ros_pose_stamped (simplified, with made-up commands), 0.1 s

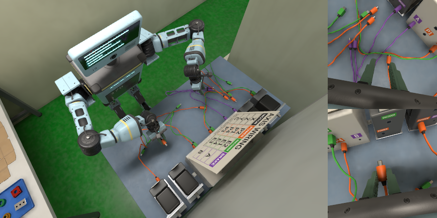R 525 -30 133, 50 0 -86, 0 -100 0, 19. L 448 379 172, 34 24 -91, 58 -82 0, 31. Base. Camera 800 -163 1198, -37 23 -90, 64 76 -7
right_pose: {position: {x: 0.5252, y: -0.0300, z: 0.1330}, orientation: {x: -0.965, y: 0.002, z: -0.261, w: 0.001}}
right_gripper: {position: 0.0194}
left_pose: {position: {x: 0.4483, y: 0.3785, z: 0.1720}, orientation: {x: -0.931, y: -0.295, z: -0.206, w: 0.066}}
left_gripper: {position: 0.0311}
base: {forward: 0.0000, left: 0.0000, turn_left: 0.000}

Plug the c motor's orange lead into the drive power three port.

right_pose: {position: {x: 0.5251, y: -0.0298, z: 0.1329}, orientation: {x: -0.965, y: 0.002, z: -0.261, w: 0.001}}
right_gripper: {position: 0.0000}
left_pose: {position: {x: 0.4483, y: 0.3785, z: 0.1717}, orientation: {x: -0.931, y: -0.295, z: -0.206, w: 0.066}}
base: {forward: 0.0001, left: 0.0000, turn_left: 0.000}
